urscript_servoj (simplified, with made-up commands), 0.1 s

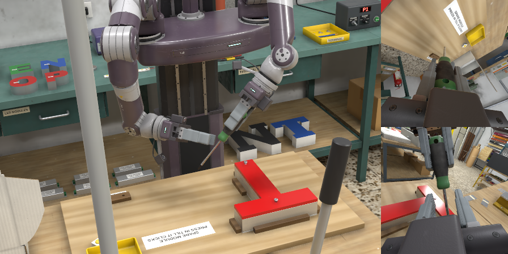R joints 24 75 26 103 -72 -94 -53, 416 -113 1086, 67 74 -7, 66 -55 50, 38. L joints -14 23 60 67 70 43 -3, 438 -49 1129, 0 -66 -75, 68 -55 48, 31. Torso joints 962. Base. Camera 1753 -546 1854, -85 25 -46, 30 95 -5
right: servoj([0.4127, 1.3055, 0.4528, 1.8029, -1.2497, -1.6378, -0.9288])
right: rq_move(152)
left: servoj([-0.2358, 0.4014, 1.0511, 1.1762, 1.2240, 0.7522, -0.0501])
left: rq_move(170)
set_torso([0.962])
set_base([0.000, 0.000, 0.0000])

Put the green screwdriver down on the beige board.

right: servoj([0.3593, 1.3273, 0.4386, 1.7686, -1.1942, -1.6485, -0.8969])
left: servoj([-0.2356, 0.3786, 1.0937, 1.1461, 1.2188, 0.7569, -0.0470])
left: rq_move(195)
set_base([0.000, 0.000, 0.0002])
